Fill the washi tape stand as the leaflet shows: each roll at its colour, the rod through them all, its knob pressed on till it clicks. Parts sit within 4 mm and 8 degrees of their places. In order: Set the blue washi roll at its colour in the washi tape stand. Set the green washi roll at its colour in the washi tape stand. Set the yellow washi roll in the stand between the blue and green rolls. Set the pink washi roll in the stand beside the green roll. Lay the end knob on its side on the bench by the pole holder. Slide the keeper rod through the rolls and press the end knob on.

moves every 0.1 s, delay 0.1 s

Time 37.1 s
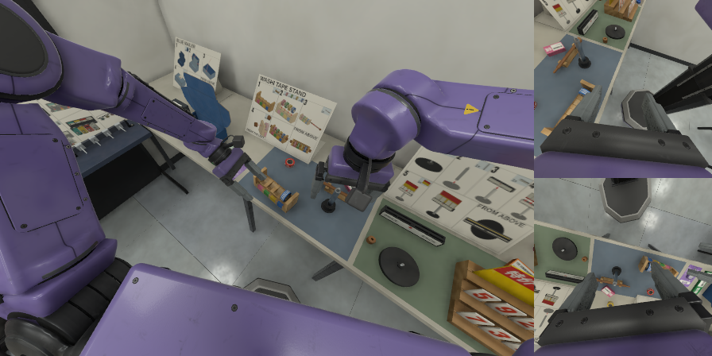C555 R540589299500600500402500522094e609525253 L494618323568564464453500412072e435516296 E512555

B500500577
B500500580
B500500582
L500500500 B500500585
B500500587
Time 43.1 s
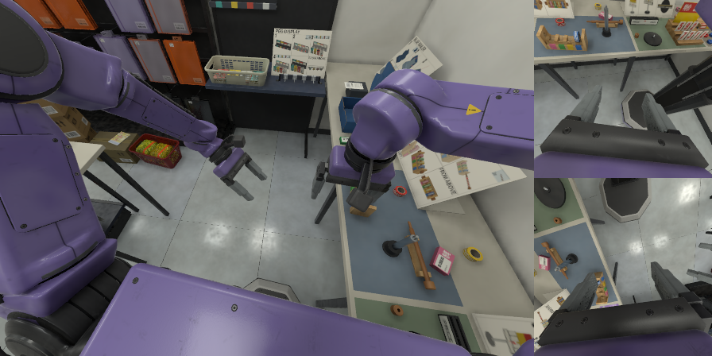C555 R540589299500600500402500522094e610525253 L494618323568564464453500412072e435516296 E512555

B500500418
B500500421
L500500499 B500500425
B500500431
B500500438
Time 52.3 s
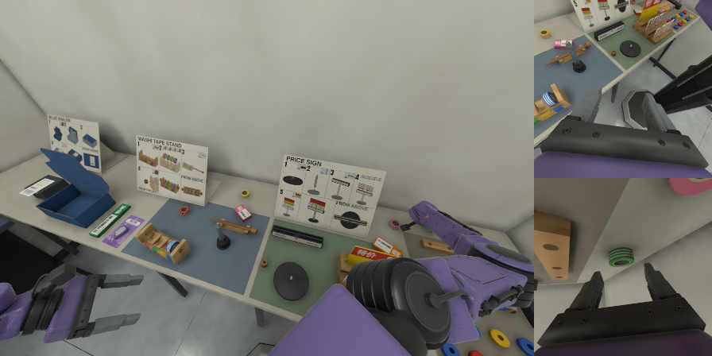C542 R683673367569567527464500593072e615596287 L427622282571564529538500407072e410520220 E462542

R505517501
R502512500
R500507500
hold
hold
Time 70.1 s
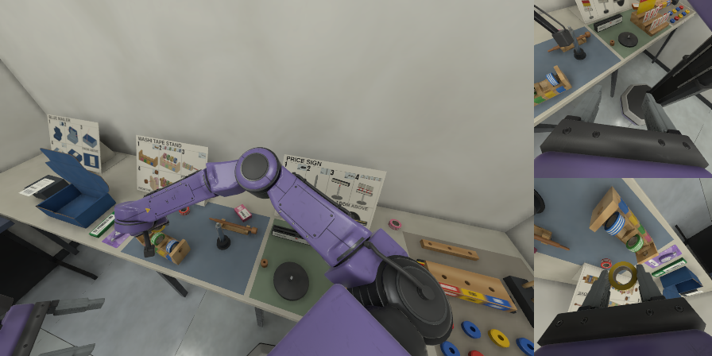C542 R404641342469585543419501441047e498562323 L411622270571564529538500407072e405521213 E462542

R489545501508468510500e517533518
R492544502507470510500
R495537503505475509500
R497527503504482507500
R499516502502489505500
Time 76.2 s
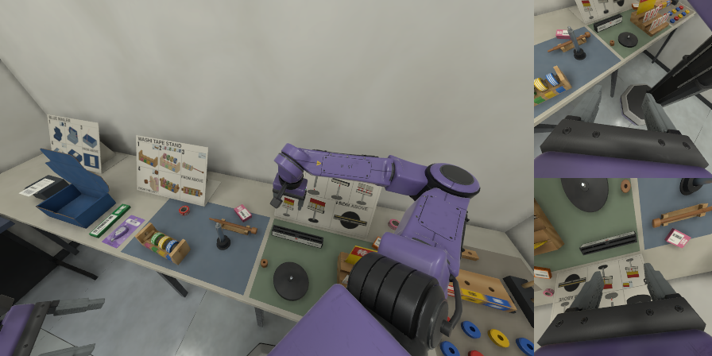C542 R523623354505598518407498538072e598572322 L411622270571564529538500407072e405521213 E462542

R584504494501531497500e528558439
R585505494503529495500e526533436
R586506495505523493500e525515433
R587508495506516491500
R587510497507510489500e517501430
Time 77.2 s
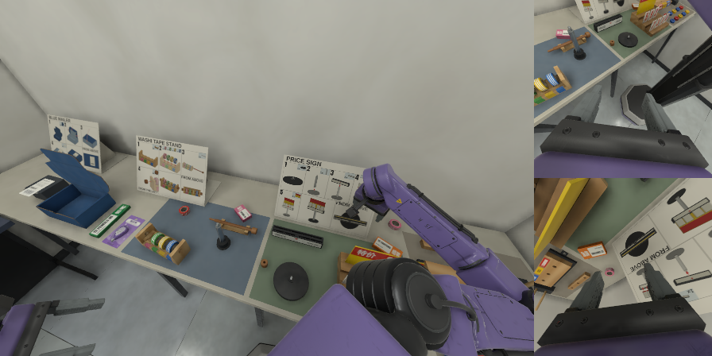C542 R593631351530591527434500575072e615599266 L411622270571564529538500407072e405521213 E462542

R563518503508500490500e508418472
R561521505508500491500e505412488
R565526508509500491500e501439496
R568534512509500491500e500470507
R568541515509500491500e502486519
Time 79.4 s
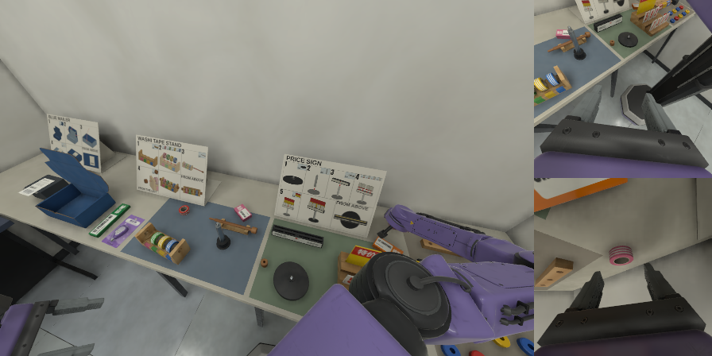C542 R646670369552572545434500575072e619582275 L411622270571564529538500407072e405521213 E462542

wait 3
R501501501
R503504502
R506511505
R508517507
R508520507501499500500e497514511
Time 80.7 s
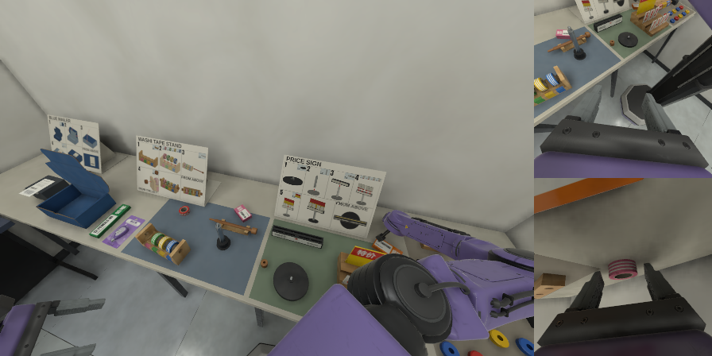C542 R649681371552572546434500575072e617589280 L411623270571564529538500407072e405521213 E462542

hold
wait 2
R500499500
R500494500
R499486500
R497469499
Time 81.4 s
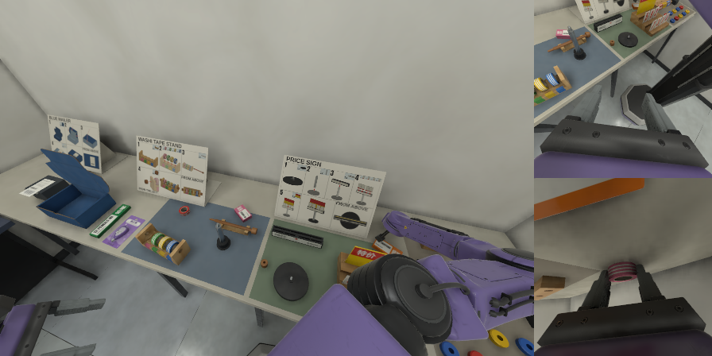C542 R649681371552572546434500575047e617589281 L411623270571564529538500407072e405521214 E462542

R494452499e505475483
R488436498e505469477
R482428499e504468475
R472427498e501468477 Le500499501
R463430497e499469482
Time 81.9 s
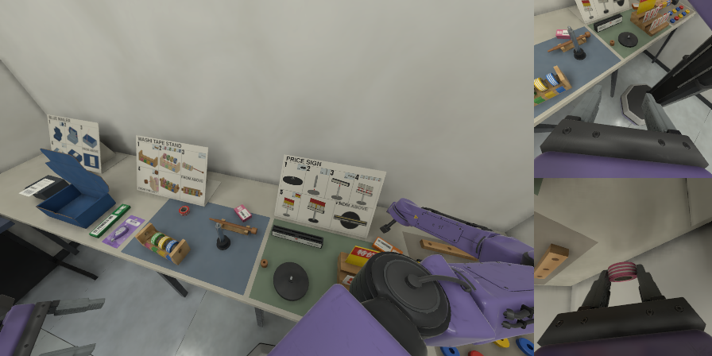C542 R646661371552572546434499575047e619578273 L411622270571564529538500407072e405521213 E462542

R452438496e498474488
R443447495e498478492
R434458493
R428469491
R423479490
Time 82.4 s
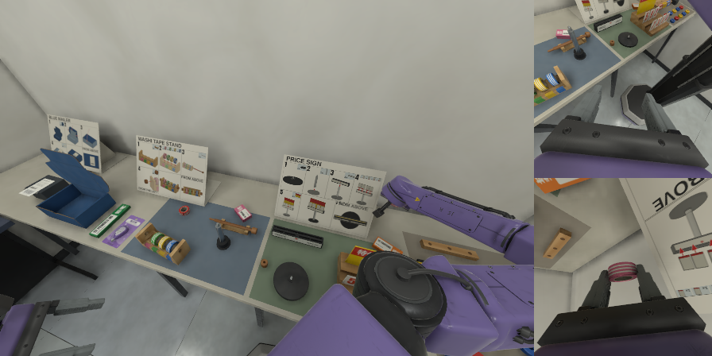C542 R625635369552572547434499575047e619567268 L411622270571564529538500407072e405521214 E462542

R421488489
R419495488
R419500486
R419504485
R419506484
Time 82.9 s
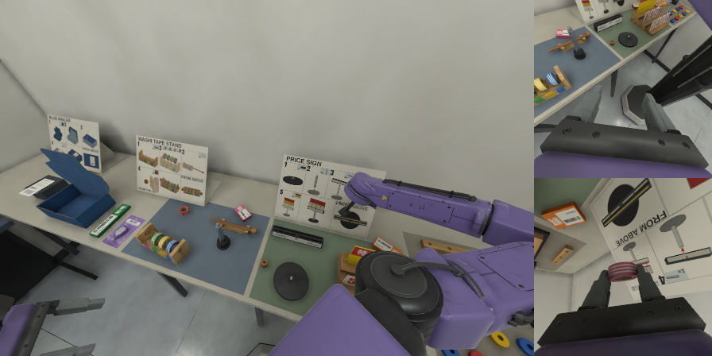C542 R592629364552571547434500575047e618564280 L411622270571564529538500407072e405521214 E462542

R420508482
R420509480
R421509479
R425508478
R442506481
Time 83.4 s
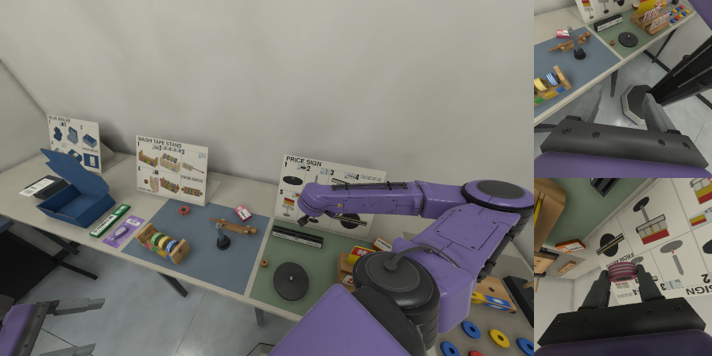C542 R558632357552571547434500575047e608571310 L411622270571564529538500407072e405521213 E462542

R461504485
R475502490
R480501491499500501500
R482500492e481500516
R482500493e480491517
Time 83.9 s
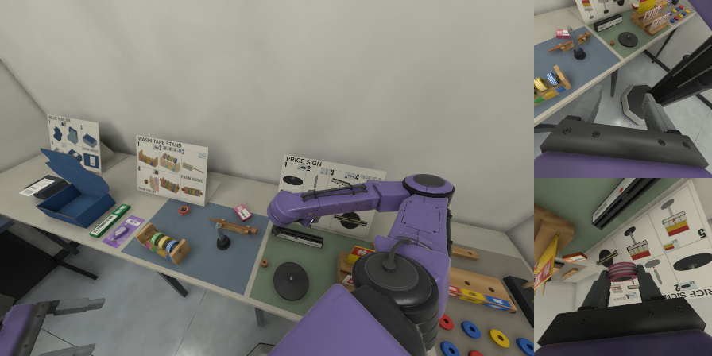C542 R540634351552572546434499575047e594582325 L411622270571564529538500407072e405521214 E462542

R482499494e478487517
R482500493e477487517
R470498485e461484525
R454494475500500500500e438477532 Le500499501
R445489469e426473531
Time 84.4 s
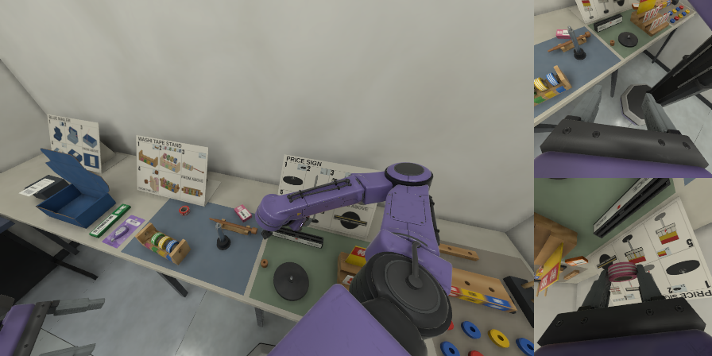C542 R531634347552572546434500575047e584578333 L411622270571564529538500407072e405521214 E462542

R446486468e428473523
R460487474
R476490482
R491495491
R498498497500500500500
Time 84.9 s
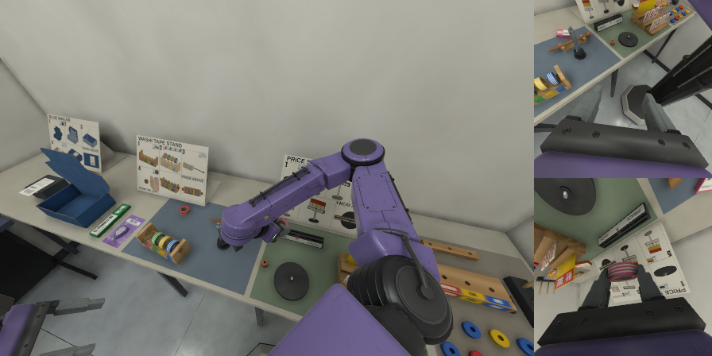C542 R513629336552572546434500575047e559568342 L412622270571564529538499407072e406521214 E462542

hold
R499500500
hold
hold
B500500501
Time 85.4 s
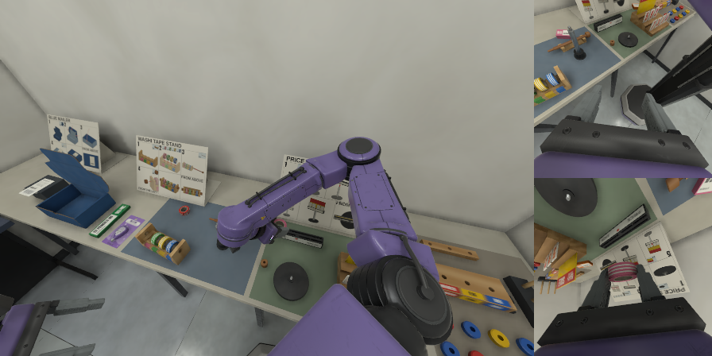C542 R511629335552572546434500575047e557567342 L411622270571564529538500407072e405521214 E462542

B500500507
B500500519
L499500499 B500500533
R498500499 B500500544
L498500498 B500500554
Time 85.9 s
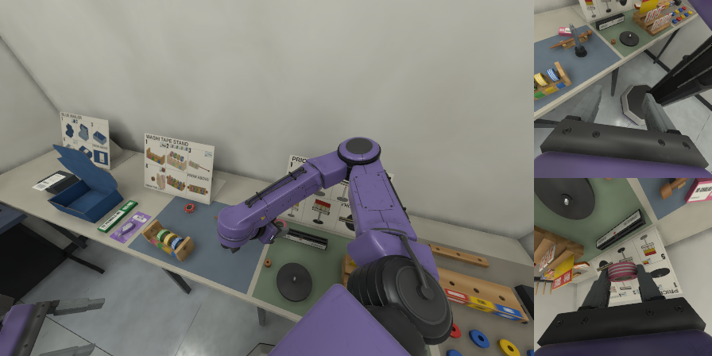C542 R511629335552572546434500575047e556567341 L411622270571564529538499407072e405521213 E462542

R498500499 B500500563
B500500571
L500500499 B500500576
B500500579
B500500581
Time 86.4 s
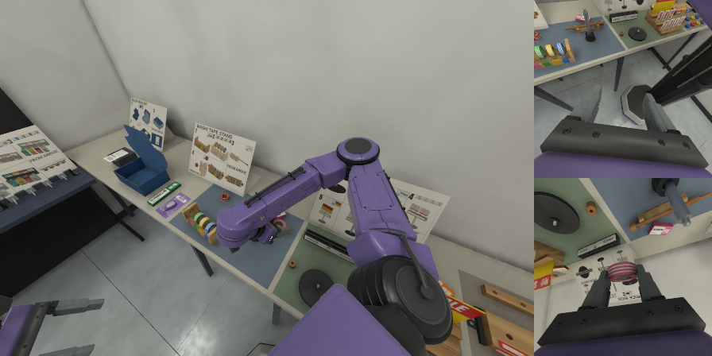C542 R511629335552572546434500575047e556567342 L411622269571564529538499407072e405521213 E462542

B500500581
B500500578
B500500574
B500500567
B500500560
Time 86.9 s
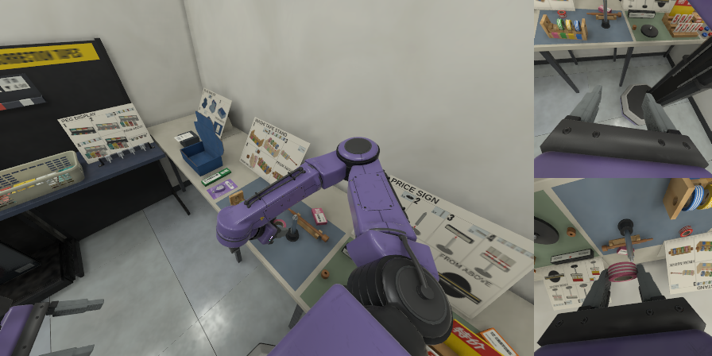C542 R511629335552572546434500575047e556567342 L411622269571564529538500407072e405521214 E462542

B500500550
B500500539
R501500500 L501500501 B500500527
R502500500 B500500515
L501500502 B503500505
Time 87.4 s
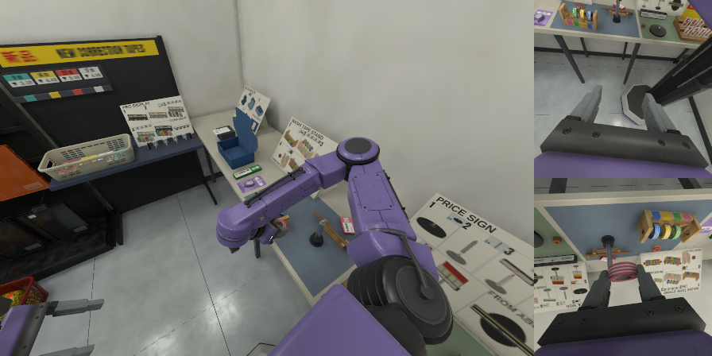C542 R511629335552572546434500575047e556567342 L411622270571564529538500407072e405521214 E462542

R502500501 B511500499
B523500499
B536500499
L497502504 B547500500
B555500500
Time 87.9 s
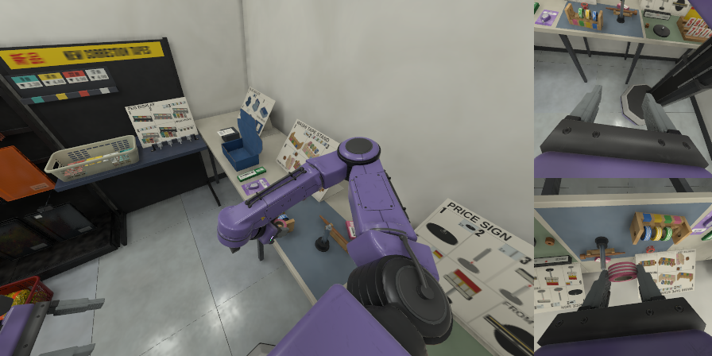C541 R511629335552572547433499575047e555567343 L411622270571564529538500407072e404521215 E462542

B562500500
B566500500
B568500500
B567500500
B564500500
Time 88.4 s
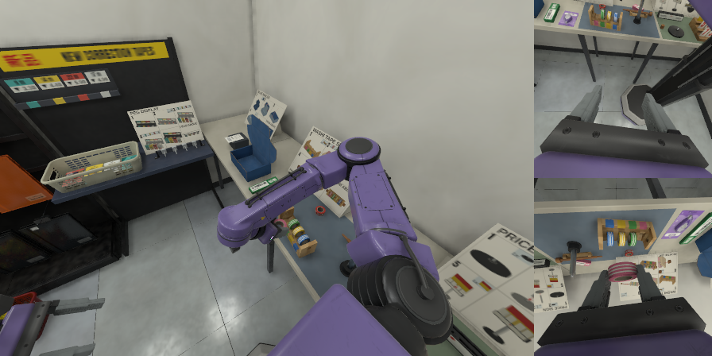C542 R511629335552572546434500575047e556567342 L411622270571564529538500407072e405521214 E462542

B558500500
R501499498 B550500500
B540500500
B529500500
B517500500
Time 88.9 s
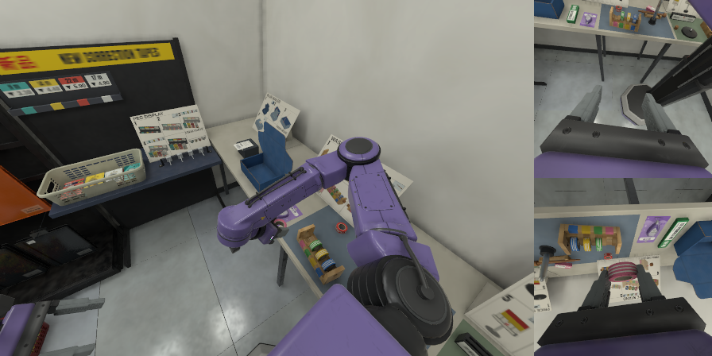C542 R511629334552572546434500575047e557567341 L411623270571564528538499407072e406521213 E462542

B506500498
B500500493
B499500486
L501499499 B500500477
L500500502 B500500468
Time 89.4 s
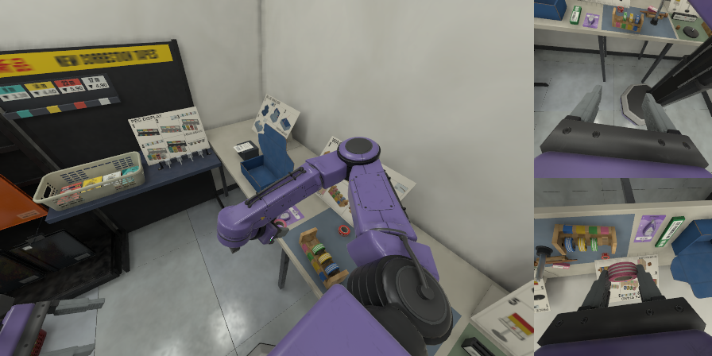C542 R511629335552572547434500575047e556567343 L411622270571564529538500407072e405521214 E462542

R500501502 B500500460
B500500453
B500500446
R502499499500501500500 B500500440
L501500501 B500500435
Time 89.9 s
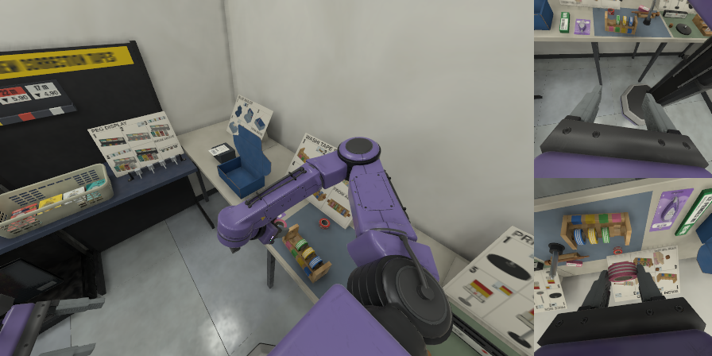C542 R511629335552572546434500575047e557567342 L411622270571564529538500407072e405521214 E462542

R501500501 B500500429
B500500424
B500500421
B500500418
B500500415
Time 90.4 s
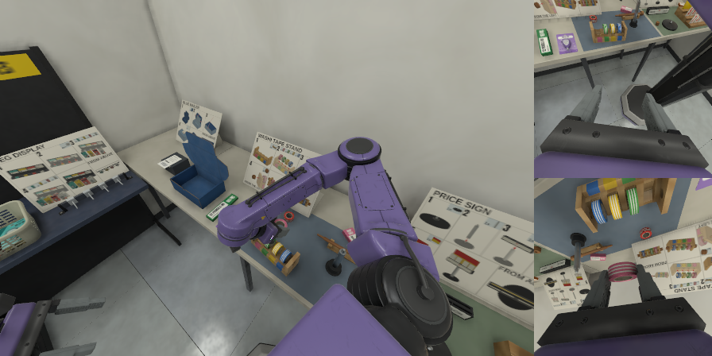C542 R512629335553572546434500575047e557567342 L412622270571564529538499407072e405521214 E462542

B500500414
B500500413
B500500413
B500500414
B500500416
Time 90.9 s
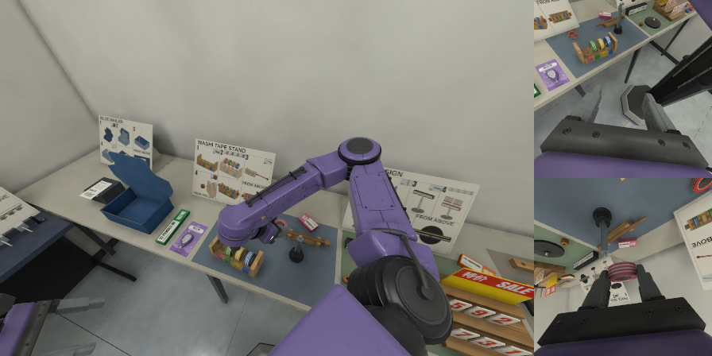C542 R512629335553572546434500575047e557567342 L412622270571564529538499407072e405521214 E462542

B500500419
B500500422
B500500426
B500500431
B500499437
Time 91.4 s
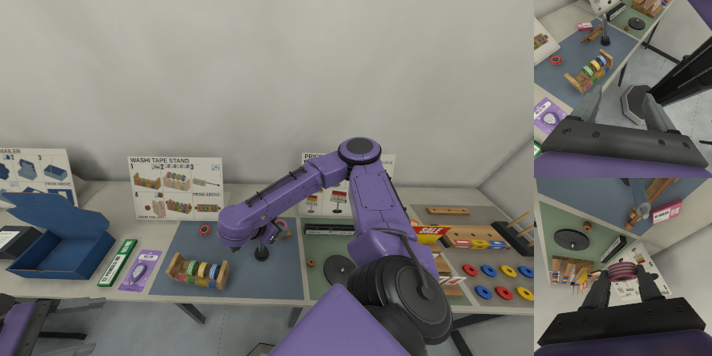C542 R512629335553572546434500575047e557567342 L411622270571564529538499407072e405521214 E462542

B500499443
B500499449
R499500499 L499500499 B500499456
B500499464
B500499472
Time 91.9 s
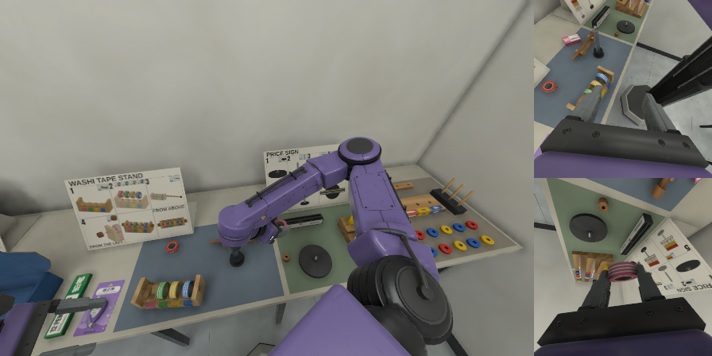C542 R512629335553572546434500575047e557567342 L411622270571564529538499407072e405521214 E462542

B500499481
L500500499 B500499489
R499499500500499500500 L499500498
hold
hold
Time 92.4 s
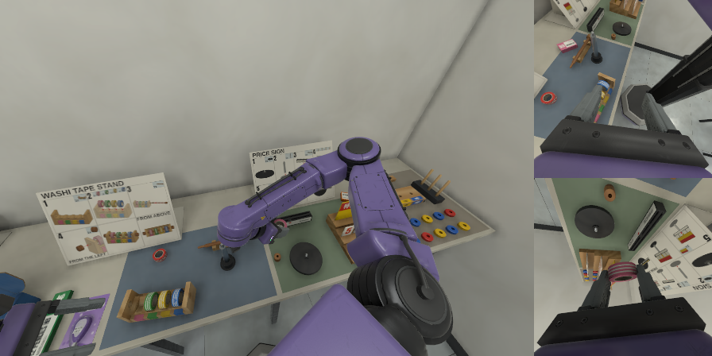C542 R511629335552572546434500575047e557567342 L411622270571564529538499407072e405521214 E462542

hold
R500500500
hold
hold
R495499498499501502500 L496499497 B500500500
R487499495497502504500 L491497492
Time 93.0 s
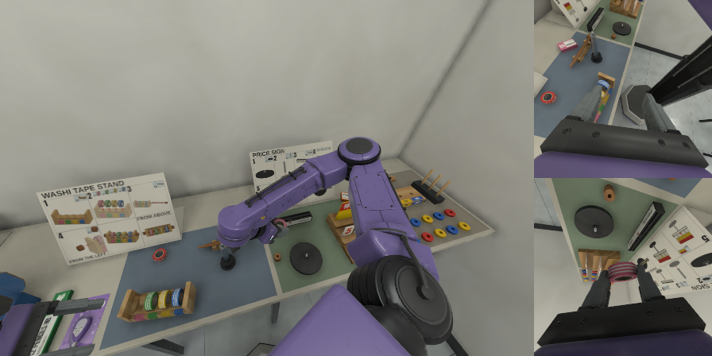C542 R511629335552572546434500575047e557567342 L411622270571564529538500407072e405521214 E462542

R470499488493504509500e484509502 L478497483
R452500481488507514500e475514503 L466498474
R435502474485509519500e468518503 L461501470
R424505470483511523500e465524502 L464503472
R419509468482511526500 L476504481
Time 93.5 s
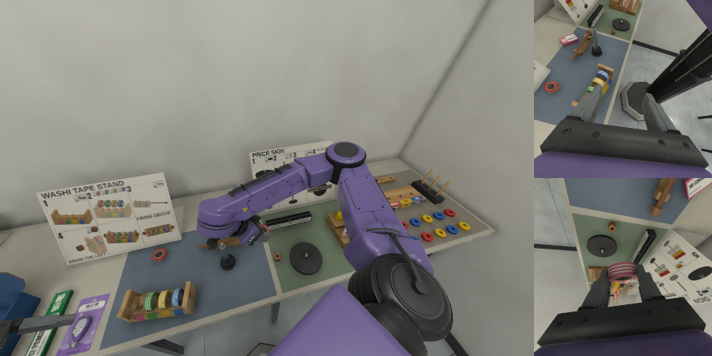C542 R494628328542585532440500580047e549571343 L400621261571564529538500407072e402522210 E462542

R418511468482512528500 L488502490
R419514468483512529500
R419515468484512529500
R418517468486512529500e470557482
R417518468487512530500e472560476
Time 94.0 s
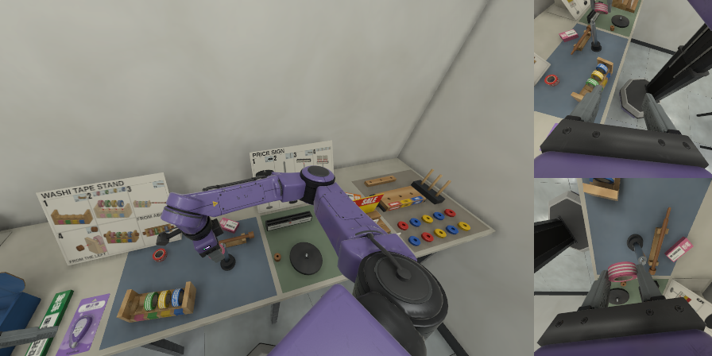C542 R463633316513599507454500589047e534588341 L395622257571564529538500407072e400524208 E462542

R418520468488512530500
R420522469489512531500
R422525470490512531500
R423528471491512531500e485556456
R427533472492512531500e490556450
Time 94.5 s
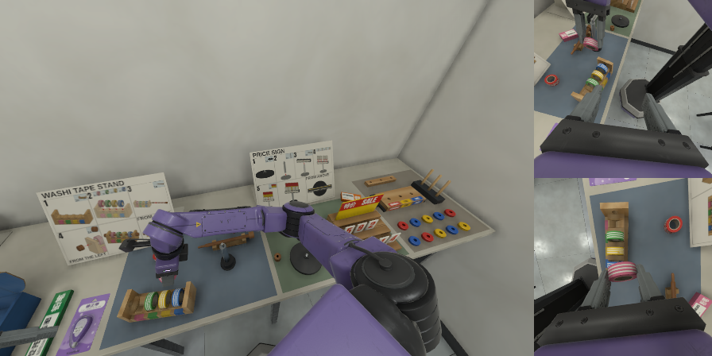C542 R425643301467594490471500596047e523612329 L395622257571564529538500407072e400524208 E462542

R433538474494512530500e495554446
R447540479495511527500e503547448
R462538485497509523500
R478528491498506516500
R489517496
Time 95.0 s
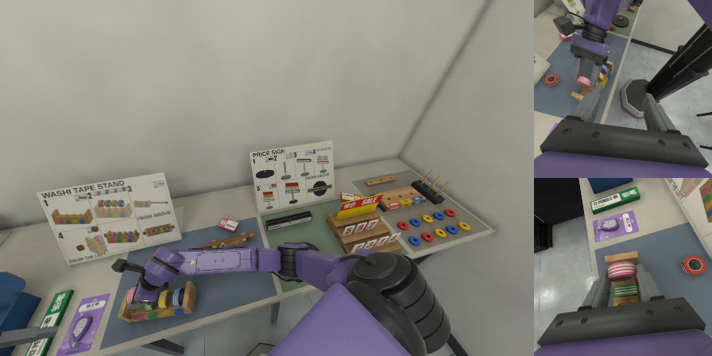C542 R401659292433574490486501599047e520632309 L395622258571564529538500407072e400524208 E462542

R496507499500502505500 L500500500
hold
hold
hold
hold
R500501500
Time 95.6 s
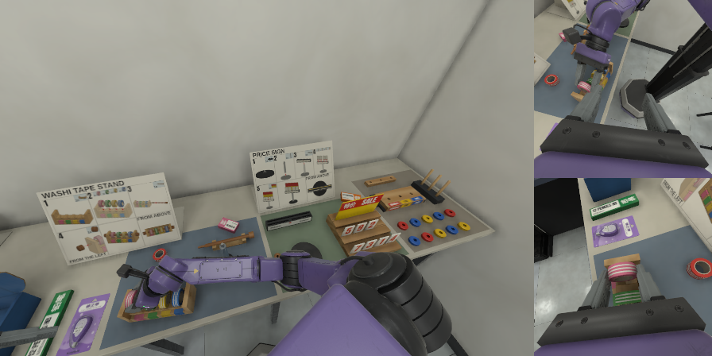C542 R400662292428569491488500599047e522636304 L395622257571564529538500407072e400524208 E462542

R500503500
R500507500
R500511499
R500513499
R500514500
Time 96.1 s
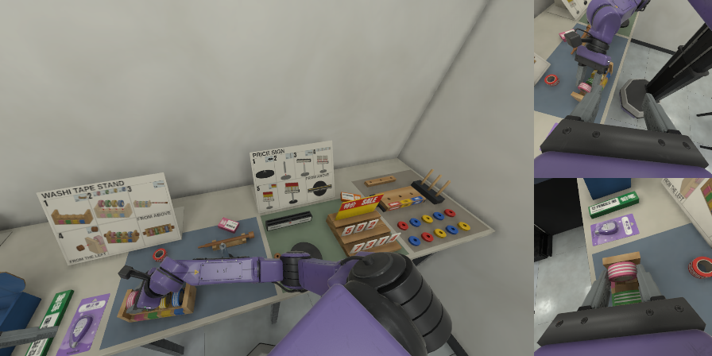C542 R399664291428569491488500599047e522636304 L395622257571564529538500407072e400524208 E462542

R500514500500500499500
R500513500
R501510500
R501507500
hold
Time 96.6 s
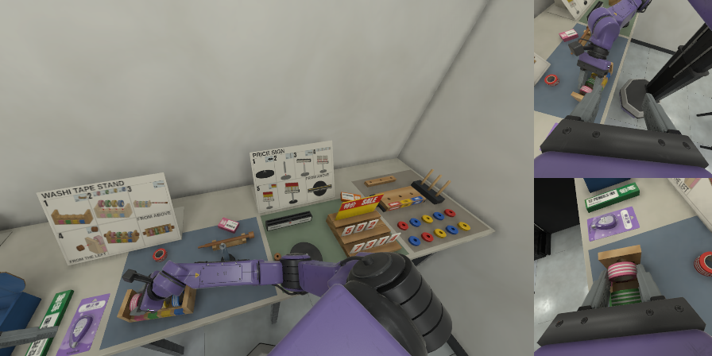C542 R399670292429570491488500599047e522637302 L395622257571564529538500407072e400524208 E462542

hold
hold
R500501500500500500520
hold
hold
hold
